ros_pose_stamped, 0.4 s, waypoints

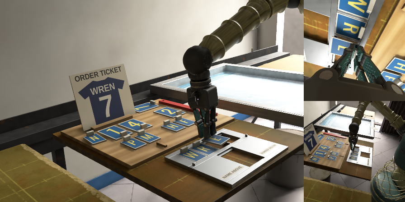R 644 -187 44, -10 -6 -99, 90 -43 -7, 9. Base. Camera 412 830 471, 36 -88 -30, -93 -36 -5
pose: {position: {x: 0.6445, y: -0.1872, z: 0.0437}, orientation: {x: -0.844, y: -0.533, z: 0.060, w: 0.001}}
gripper: {position: 0.0091}
base: {forward: 0.0000, left: 0.0000, turn_left: 0.000}

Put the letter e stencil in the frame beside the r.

pose: {position: {x: 0.6468, y: -0.1865, z: 0.0370}, orientation: {x: -0.842, y: -0.536, z: 0.063, w: -0.001}}
gripper: {position: 0.0002}
base: {forward: 0.0002, left: 0.0000, turn_left: 0.000}
